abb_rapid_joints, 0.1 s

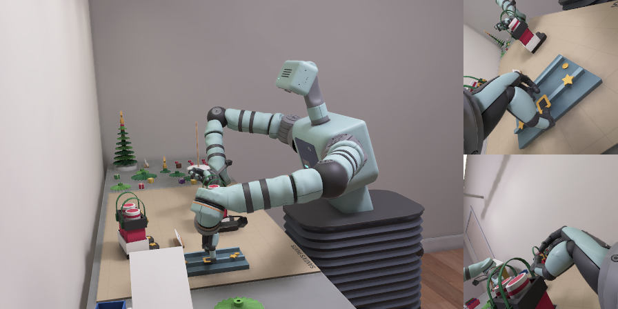R joints 111 56 -123 119 93 78 24, 524 -1 154, 4 100 2, 92 -4 40, 3, tips 15 29 90, 15 51 92, 5 37 62. L joints 77 80 -65 72 160 -93 -59, 563 374 36, 0 0 -100, -1 100 0, 22, tips 14 -15 91, 14 -63 92, 6 -36 63. Torso joints 123. Base. Camera 738 1494 539, -20 -96 -20, -98 22 -3
T_ROB_R: MoveAbsJ [111.5,56.0,-123.0,118.7,92.6,78.3,24.2], vmax, fine, tool0;
T_ROB_R: g_MoveTo 2.6;
T_ROB_R: Set_thumb [14.6,28.6,90.3];
T_ROB_R: Set_index [15.1,50.7,91.6];
T_ROB_R: Set_middle [5.4,36.8,62.0];
T_ROB_L: MoveAbsJ [77.2,80.4,-64.7,71.8,159.9,-92.9,-59.4], vmax, fine, tool0;
T_ROB_L: g_MoveTo 21.9;
T_ROB_L: Set_thumb [13.6,-15.4,90.7];
T_ROB_L: Set_index [13.9,-63.4,91.8];
T_ROB_L: Set_middle [5.7,-36.5,62.6];
Set_torso [122.6];
Set_base [0.0,0.0,0.0];

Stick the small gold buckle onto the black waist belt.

T_ROB_R: g_MoveTo 2.5;
T_ROB_R: Set_thumb [14.8,28.8,90.1];
T_ROB_R: Set_index [14.9,50.0,91.5];
T_ROB_R: Set_middle [5.4,36.1,61.2];
T_ROB_L: MoveAbsJ [76.4,79.9,-64.6,71.5,159.4,-92.2,-60.2], vmax, fine, tool0;
T_ROB_L: g_MoveTo 21.6;
T_ROB_L: Set_thumb [13.6,-15.7,90.5];
T_ROB_L: Set_middle [5.6,-36.6,62.2];
Set_base [-0.1,-0.1,0.0];
